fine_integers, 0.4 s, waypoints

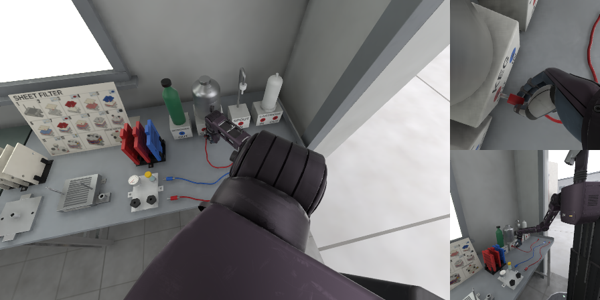R 413 -456 867, 72 14 -68, -60 -37 -71, 11, tips 13 24 104, 20 49 105, 6 48 105, -9 36 47, -18 35 43. Base. Head -61 59. Camera 84 -63 1560, 26 -45 -85, -87 -49 0
41348,-45557,86738,-20808,13166,-7850,1140,1348,2421,10448,2005,4858,10542,555,4784,10477,-868,3627,4734,-1839,3543,4310,0,0,0,-10565,10217

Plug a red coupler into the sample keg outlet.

41376,-45578,86782,-20821,13112,-7950,0,1596,3895,10037,1842,3953,10220,546,4454,10352,-799,3479,4784,-1785,3452,4299,64,-16,8,-10554,10210
